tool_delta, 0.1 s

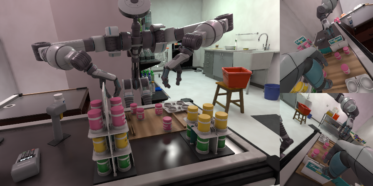R -185 289 875, 7 100 1, 99 -8 14, 14, tips 22 41 153, 30 75 154, 6 75 154. L 169 245 875, -1 100 0, 90 1 44, 54, tips 21 -21 153, 30 -95 155, 5 -95 155. Camera 469, -2 31 95, 100 7 0

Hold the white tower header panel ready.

R501498509500500500499t500500500i500500500m500500500 L500500500500500500501t500501500i500500500
